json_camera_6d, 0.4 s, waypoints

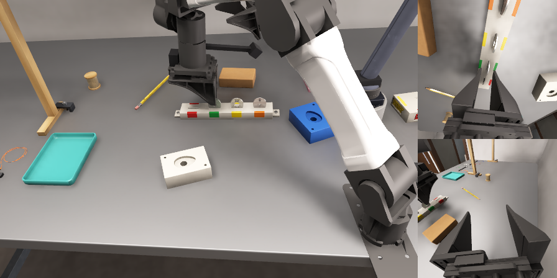R 44 -352 985, -88 47 -2, -38 -69 62, 75. L 10 -95 813, 1 74 67, -10 67 -74, 24. Camera 513, -9 -75 -66
{"right": {"position": [0.044, -0.352, 0.985], "rotation": [-0.274, -0.554, -0.786, -0.382, -0.688, 0.618], "gripper": 0.075}, "left": {"position": [0.010, -0.095, 0.813], "rotation": [0.994, 0.063, -0.084, -0.104, 0.667, -0.738], "gripper": 0.024}}

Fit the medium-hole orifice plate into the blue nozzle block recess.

{"right": {"position": [0.044, -0.353, 0.985], "rotation": [-0.274, -0.554, -0.787, -0.381, -0.688, 0.617], "gripper": 0.075}, "left": {"position": [0.011, -0.095, 0.813], "rotation": [0.994, 0.065, -0.085, -0.107, 0.664, -0.740], "gripper": 0.000}}
